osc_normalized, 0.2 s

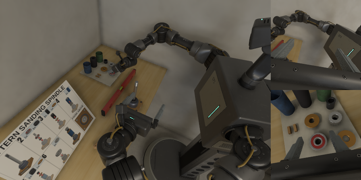R 686 -353 62, 63 -29 -72, -42 -91 0, 69. L 431 150 400, -37 -93 -7, -92 36 14, 110. Camera 473 477 829, 1 -66 -75, -98 -15 11

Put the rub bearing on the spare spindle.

[0.000, 0.001, -0.123, 0.000, 0.000, 0.000, -0.26, 0.000, 0.000, 0.000, 0.000, 0.000, 0.000, -1.00]
